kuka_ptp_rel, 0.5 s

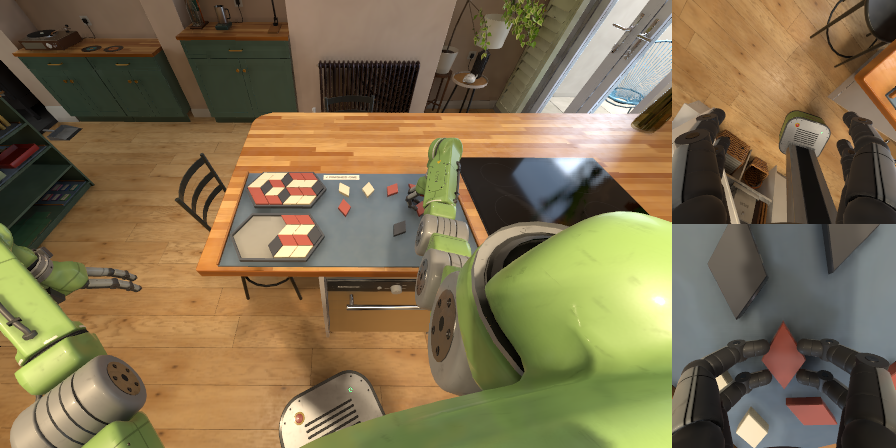R joints 41 43 7 50 137 123 54, 515 -575 15, 0 0 -100, 74 68 0, 26, tips 19 -21 131, 18 21 131, -18 21 131, -18 -21 131. L joints 23 0 83 33 67 -156 151, 508 381 154, 0 0 -100, 29 -96 0, 126, tips 18 74 147, 18 -74 147, -18 -74 147, -18 74 147. Torso joints 801. Base. Head -25 53. Camera 102 -32 710, 55 -25 -80, -42 -91 0

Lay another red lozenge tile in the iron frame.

R: PTP_REL {A1 -0.16, A2 -0.71, A3 2.03, A4 0.99, A5 -2.23, A6 3.66, A7 -2.07}
R: GRIP(11.5)
R: SET_thumb({thumb_x 0.0, thumb_y 2.9, thumb_z -2.3})
R: SET_index({index_x 0.0, index_y -8.3, index_z -3.2})
R: SET_middle({middle_x 0.0, middle_y -8.7, middle_z -3.6})
R: SET_ring({ring_x 0.0, ring_y 9.1, ring_z -3.3})
L: PTP_REL {A1 0.05, A2 -0.05, A3 0.04, A4 0.02, A5 0.03, A6 -0.01, A7 -0.03}
